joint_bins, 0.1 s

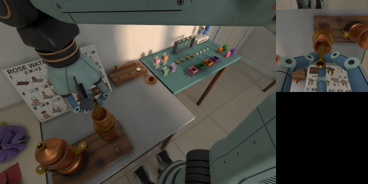R joints -40 -13 101 -9 85 -20, 266 177 349, 1 -5 -100, 50 87 -4, 13, tips 0 -16 146, 11 5 146, -13 7 146. Torso joints 184. Base. Camera 42 170 627, 53 -33 -78, -52 -85 0

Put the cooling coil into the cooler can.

129 128 129 128 127 128 0 128 128 128 128 128 128 128 128 128 128 128 128 128
